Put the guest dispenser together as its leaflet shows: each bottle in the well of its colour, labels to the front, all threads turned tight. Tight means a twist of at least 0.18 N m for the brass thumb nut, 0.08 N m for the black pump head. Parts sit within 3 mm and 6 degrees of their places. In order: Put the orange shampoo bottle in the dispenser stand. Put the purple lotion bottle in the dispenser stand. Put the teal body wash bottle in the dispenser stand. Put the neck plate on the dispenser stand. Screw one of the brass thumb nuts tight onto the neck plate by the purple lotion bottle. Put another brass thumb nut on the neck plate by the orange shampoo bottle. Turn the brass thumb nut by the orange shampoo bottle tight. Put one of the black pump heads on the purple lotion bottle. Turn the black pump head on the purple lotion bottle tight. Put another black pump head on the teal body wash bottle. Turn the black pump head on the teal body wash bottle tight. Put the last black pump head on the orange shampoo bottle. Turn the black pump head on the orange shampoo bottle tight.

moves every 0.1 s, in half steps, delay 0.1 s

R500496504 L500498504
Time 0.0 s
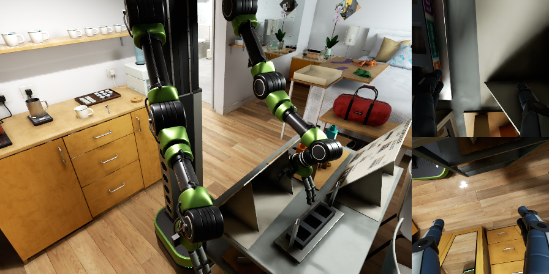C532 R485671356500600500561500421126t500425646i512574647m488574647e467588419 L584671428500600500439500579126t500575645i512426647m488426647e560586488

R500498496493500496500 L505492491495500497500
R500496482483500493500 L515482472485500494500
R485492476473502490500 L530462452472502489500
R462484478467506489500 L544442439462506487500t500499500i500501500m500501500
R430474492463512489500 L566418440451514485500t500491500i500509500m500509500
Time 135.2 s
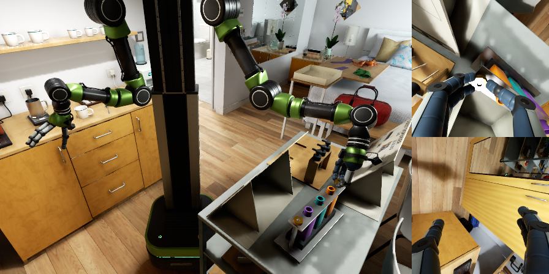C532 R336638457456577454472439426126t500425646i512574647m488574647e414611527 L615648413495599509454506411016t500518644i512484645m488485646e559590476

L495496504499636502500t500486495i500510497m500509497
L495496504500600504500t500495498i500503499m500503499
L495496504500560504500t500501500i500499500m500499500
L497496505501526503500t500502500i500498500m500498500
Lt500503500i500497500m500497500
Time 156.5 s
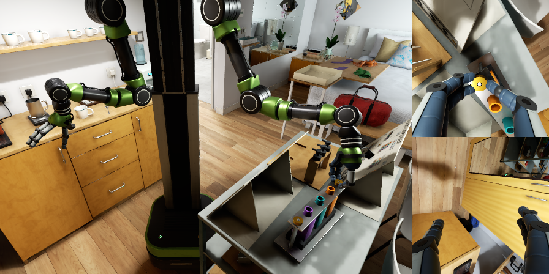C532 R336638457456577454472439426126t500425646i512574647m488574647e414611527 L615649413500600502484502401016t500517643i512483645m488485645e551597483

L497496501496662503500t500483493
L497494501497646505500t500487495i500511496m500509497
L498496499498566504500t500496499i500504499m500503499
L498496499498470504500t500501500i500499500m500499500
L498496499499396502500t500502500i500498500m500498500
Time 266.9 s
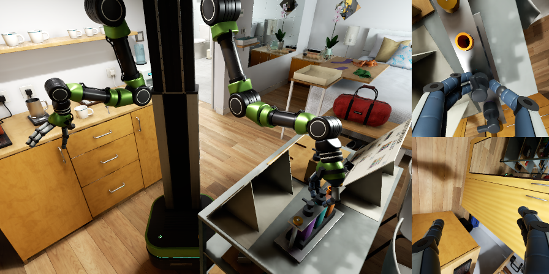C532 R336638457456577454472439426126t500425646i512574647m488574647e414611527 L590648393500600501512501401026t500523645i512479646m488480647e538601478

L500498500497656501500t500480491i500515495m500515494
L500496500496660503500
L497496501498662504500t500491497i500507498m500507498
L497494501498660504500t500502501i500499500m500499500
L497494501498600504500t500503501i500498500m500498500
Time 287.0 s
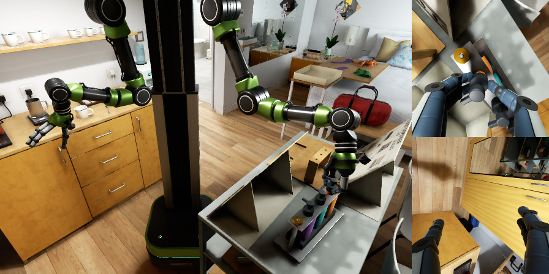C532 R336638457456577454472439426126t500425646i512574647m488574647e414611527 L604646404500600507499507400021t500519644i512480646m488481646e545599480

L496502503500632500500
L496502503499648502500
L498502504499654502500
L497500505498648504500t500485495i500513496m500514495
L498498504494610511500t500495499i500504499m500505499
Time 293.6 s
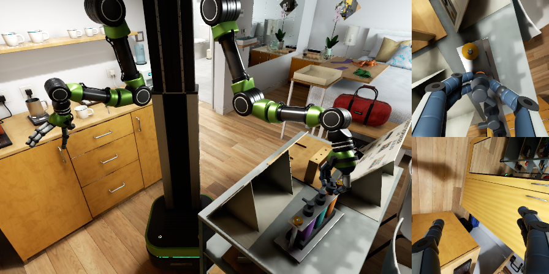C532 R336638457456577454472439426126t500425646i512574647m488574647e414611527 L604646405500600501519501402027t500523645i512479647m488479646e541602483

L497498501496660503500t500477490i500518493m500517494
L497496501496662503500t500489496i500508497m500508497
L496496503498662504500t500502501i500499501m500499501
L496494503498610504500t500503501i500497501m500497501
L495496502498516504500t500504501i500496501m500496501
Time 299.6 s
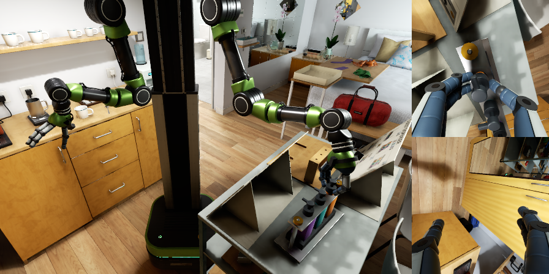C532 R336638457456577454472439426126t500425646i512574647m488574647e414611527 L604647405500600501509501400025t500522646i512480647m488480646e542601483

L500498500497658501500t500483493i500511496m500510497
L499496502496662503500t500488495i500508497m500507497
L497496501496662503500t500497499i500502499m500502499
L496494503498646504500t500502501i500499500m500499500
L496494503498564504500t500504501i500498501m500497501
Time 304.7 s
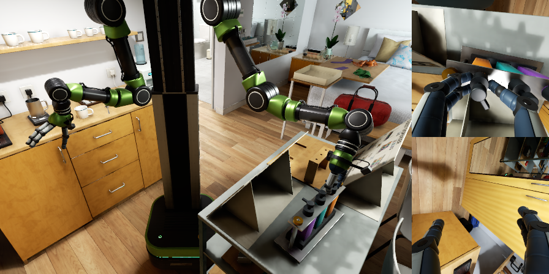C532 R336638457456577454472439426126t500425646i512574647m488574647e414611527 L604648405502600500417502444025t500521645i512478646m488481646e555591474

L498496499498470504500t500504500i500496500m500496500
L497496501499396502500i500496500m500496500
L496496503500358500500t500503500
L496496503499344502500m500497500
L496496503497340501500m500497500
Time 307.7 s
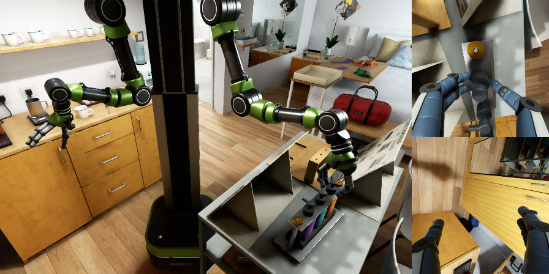C532 R336638457456577454472439426126t500425646i512574647m488574647e414611527 L604648405500600500548500412035t500527645i512474646m488475646e539603484

Li500500501
Lt500496500i500503500m500503500
Li500504500m500504500
L499496502500510500500t500496500i500505500
L499498502502550501500t500496500i500504500m500504500
L498498504502596501500i500504500m500504500
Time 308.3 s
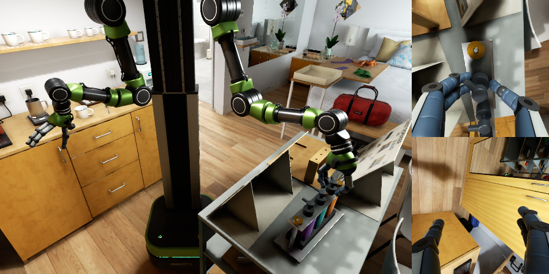C532 R336638457456577454472439426126t500425646i512574647m488574647e414611527 L604648405500600500545500411028t500523645i512478646m488477646e539603483

L499498502500634500500t500495498i500503499
L499498502497652501500t500486495i500510497m500509497
L500498500497658501500t500478490i500516494m500515494
L499496502496660503500t500484494i500512496m500511496
L497496501498662504500t500496499i500503499m500503499
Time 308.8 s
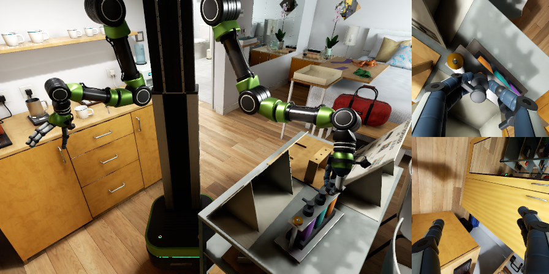C532 R336638457456577454472439426126t500425646i512574647m488574647e414611527 L604648405502600502457502410022t500520644i512480646m488480646e550596478

L496494503498646504500t500503501i500498501m500498501
L496494503498564504500t500504501i500497501m500497501
L496496503499470502500t500504500i500496500m500496500
L498498504501394503500t500503500
L498498504500358500500
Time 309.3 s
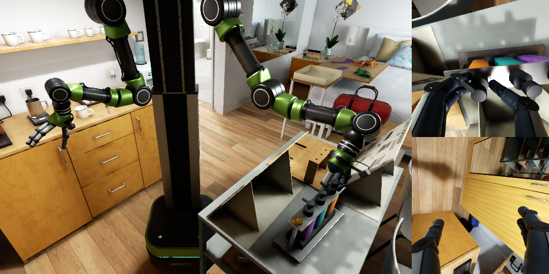C532 R336638457455577454472439426126t500425646i512574647m488574647e414611527 L605648405501600500419501442030t500524645i512477646m488477646e554592475

L496496503497344501500
L496496500498340499500
L496496498496338498500t500501500m500499500
L499496497496346498500t500497501i500503501m500503501
L499496497495388497500t500496500i500504500
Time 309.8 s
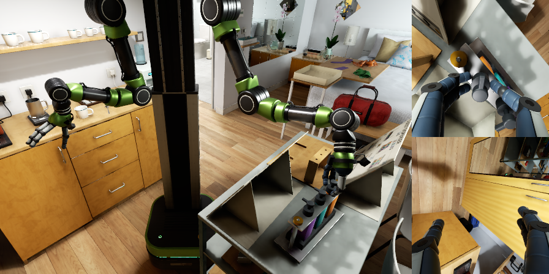C532 R336638457456577454472439426126t500425646i512574647m488574647e414611527 L604648405499600502511502401033t500526645i512475646m488475646e541602483

L499496497496446495500i500504500m500504500
L499498502499524497500t500499500i500501500m500501500
L498498504501588498500t500491497i500507498m500507498
L499498502500630500500t500482493i500514495m500513495
L499498502497650501500t500478491i500518494m500517494
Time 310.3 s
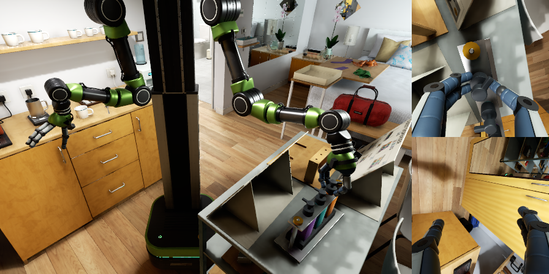C532 R336638457456577454472439426126t500425646i512574647m488574647e414611527 L604648405500600502519502402024t500521645i512479646m488480646e542601483

L498496499497658501500t500480492i500515495m500514495
L499496502496662503500t500485495i500511497m500511497
L497496501498664504500t500495499i500504499m500504499
L497494501498648504500t500501500i500499500m500499500
L497496501498566504500t500502500i500498500m500498500
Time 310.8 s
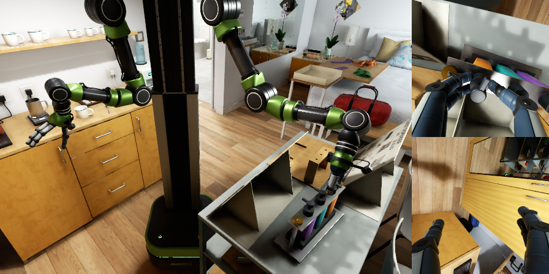C532 R336638457456577454472439426126t500425646i512574647m488574647e414611527 L605648405502600501423502436023t500521645i512480646m488480646e555591473

L497496501498470504500t500503500i500497500m500497500
L496496503499394502500i500497500m500497500
L496496503500358500500t500502500
L496496503497344501500
L497496501497340501500
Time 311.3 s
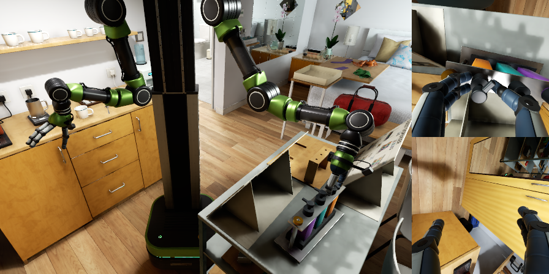C532 R336638457455577454472439426126t500425646i512574647m488574647e414611527 L605648405501600502448502415031t500524645i512476646m488476646e549597479

L497498501496338498500
L498496499496346498500t500497500i500503500m500503500
L499496497496388495500t500501500i500504500m500504500
L499496497496446495500
L497498501499524497500t500500501i500499500m500499500
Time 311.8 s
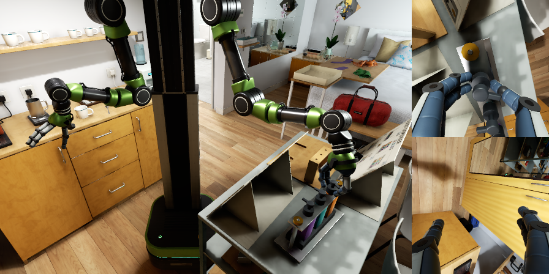C532 R336638457456577454472439426126t500425646i512574647m488574647e414611527 L605648405500600501542501409029t500525645i512478646m488479646e539603483

L497498501500588500500t500491498i500505499m500505499
L499498502500632500500t500480493i500513496m500513496
L500498500499652502500t500499500i500503500m500502500
L498496499497660501500t500492498i500506498m500506498
L498496499496662503500t500491497i500508498m500507498
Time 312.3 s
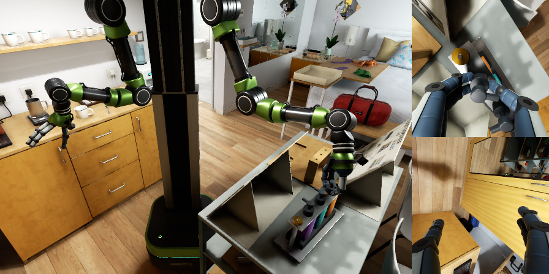C532 R336638457456577454472439426126t500425646i512574647m488574647e414611527 L604648405501600502489502401023t500521644i512480646m488481646e544600481

L497496501496662503500t500496498i500503499m500503499
L496496503497654505500t500500499i500499500m500499500
L495494502499612506500t500502500i500498500m500498500
L495494502500566504500t500503500i500496500m500496500
hold
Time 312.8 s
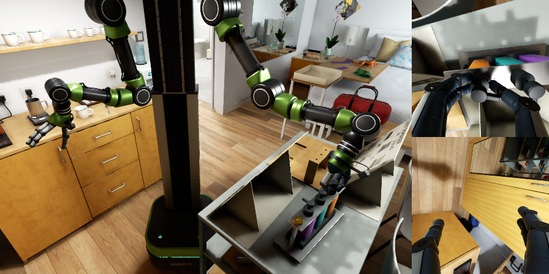C532 R336638457456577454472439426126t500425646i512574647m488574647e414611527 L604648405501600500407501463027t500523644i512478646m488479646e558587470

hold
Li500498500m500498500
Lm500498500
Lt500501501m500498500
Li500499500
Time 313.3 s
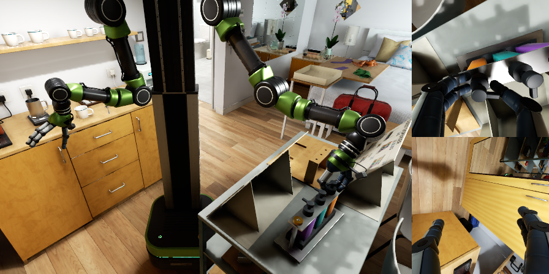C532 R336638457456577454472439426126t500425646i512574647m488574647e414611527 L604648405500600500404500471033t500525644i512475646m488476646e558586469

L499498502500492500500t500501501m500499501
L499498502500452500500
L499498502500404500500t500501500
L498498504500366500500
L496496503500348500500
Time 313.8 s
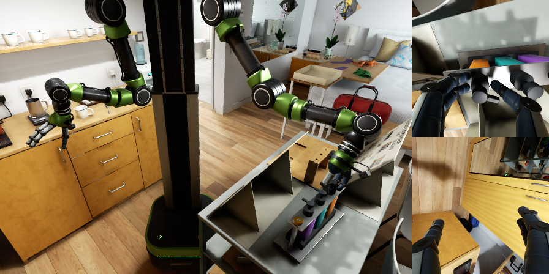C532 R336638457455577454472439426126t500425646i512574647m488574647e414611527 L605648405501600501423501436035t500527645i512475646m488474647e554591474

L496496503498342499500
L496496500498340499500
L497498501496338498500
L498496499496346498500t500496500i500503500m500505499
L499496497496388495500i500504500
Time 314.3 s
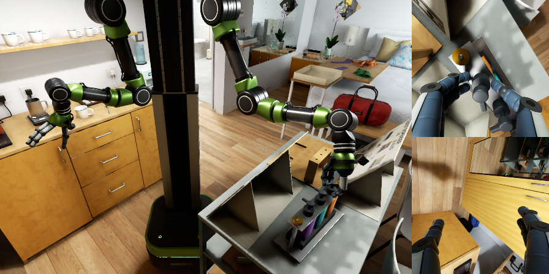C532 R336638457456577454472439426126t500425646i512574647m488574647e414611527 L604648405498600502522502402034t500527645i512475646m488475647e542602483

Lt500496500m500505500
Lt500496500i500504500m500504500
L499498502499500497500t500496500i500504500m500504500
L499498502500542500500t500498500i500504500
L498500504500584500500t500495498i500503499m500504499
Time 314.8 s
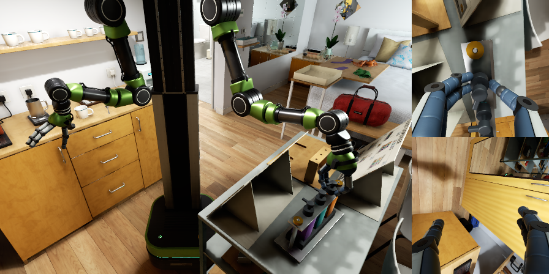C532 R336638457456577454472439426126t500425646i512574647m488574647e414611527 L604648405500600500542500409025t500522646i512479647m488480647e539603483

L496500503500616500500t500485494i500510496m500511496
L497500501499632502500t500476489i500517493m500518493
L498498499497638501500t500476489i500518493m500519492
L499496502496636503500t500476489i500519493m500520492
L497496501496618503500t500476489i500520493m500521492
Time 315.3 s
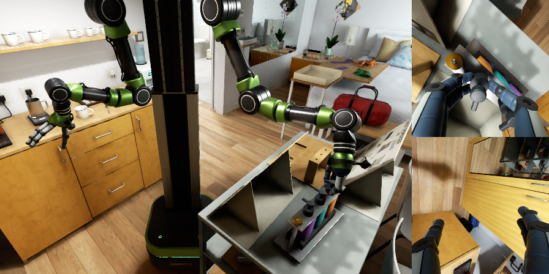C532 R336638457456577454472439426126t500425646i512574647m488574647e414611527 L604649405501600502459502409021t500520644i512480646m488481646e548597479

L497496501496592503500i500520492
L497496501498558504500t500475489
hold
hold
L497496501500506500500
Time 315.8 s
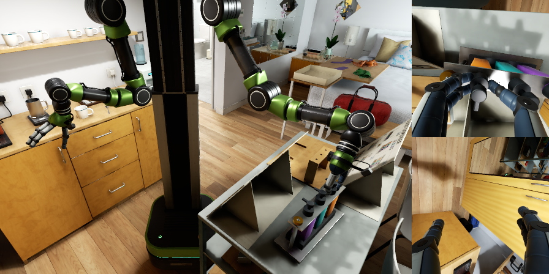C532 R336638457456577454472439426126t500425646i512574647m488574647e414611527 L604649405500600500427500432022t500520644i512480646m488482646e554592475

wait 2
Lt500481492i500516494m500515494
Lt500493498i500506499m500505499
Lt500501500i500499500m500499500
Lt500502500i500498500m500498500
L498496504t500503500i500497500m500497500
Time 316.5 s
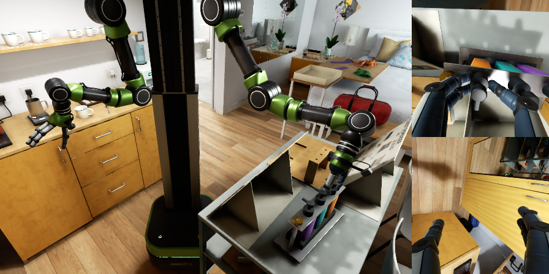C532 R336638457456577454472439426126t500425646i512574647m488574647e414611527 L604648405500600501426500433025t500522645i512478646m488481646e554592475

Lt500503500i500497500m500497500
Lm500497500
Lt500501500i500499500
Lm500498500
Lm500498500
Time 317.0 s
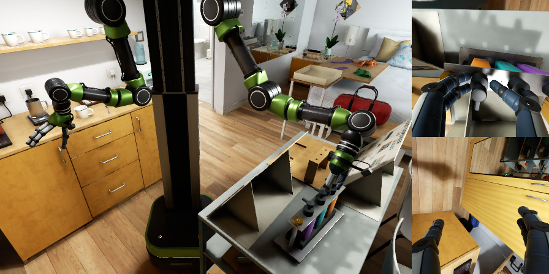C532 R336638457455577454472439426126t500425646i512574647m488574647e414611527 L604648405500600500425500433032t500525645i512475646m488476646e554592475

L497494501t500502500i500499500m500497500
L497472501t500502501
L499442502t500505501i500496500m500495500
L499414506500498500500t500513501i500488500m500488500
L501396512500492500500t500521500i500480500m500480500
L506394528500484500500t500519500i500481500m500482500
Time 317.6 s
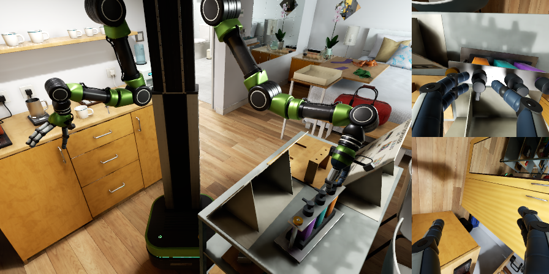C532 R336638457455577454472439426126t500425646i512574647m488574647e414611527 L604639405500600500426500433048t500533646i512468647m488468646e554592475

L512402545500478500500
L521418568500470500500m500494500
L530432588500464500500
L538448611500456500500
L546460631500450500500
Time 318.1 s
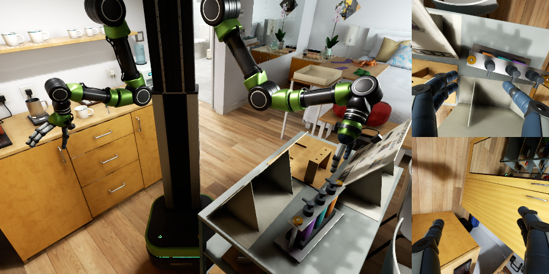C532 R336638457456577454472439426126t500425646i512574647m488574647e414611527 L608622416500600500439500420079t500549646i512452646m488452647e555595481

L548476643500448500500
L552486650500446500500
L553494653500444500500
L553500653500444500500
L551508652502442501500
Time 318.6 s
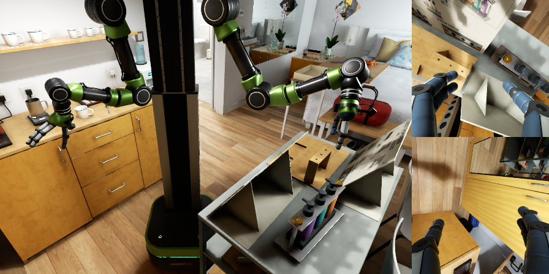C532 R336638457456577454472439426126t500425646i512574647m488574647e414611527 L619618444500600499472499404080t500549646i512452646m488452647e553600496

L550514644502444501500
L541522619502452501500
L529526590501464498500
L517522554501478498500
hold
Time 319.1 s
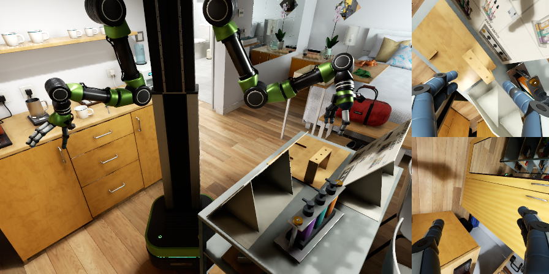C532 R336638457456577454472439426126t500425646i512574647m488574647e414611527 L627622468500600499505499400080t500549646i512452646m488452647e551603505

hold
hold
hold
hold
hold
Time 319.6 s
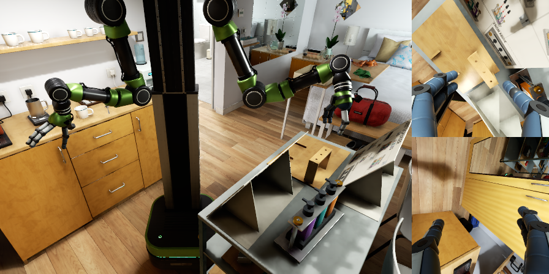C532 R336638457456577454472439426126t500425646i512574647m488574647e414611527 L628623470500600500508500400080t500549646i512452646m488452647e551603505

hold
hold
hold
hold
hold
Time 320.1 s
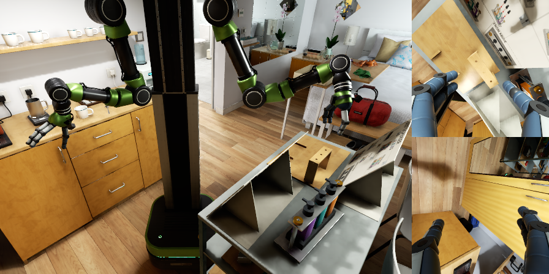C532 R336638457456577454472439426126t500425646i512574647m488574647e414611527 L628623470500600500508500400080t500549646i512452646m488452647e551603505

done
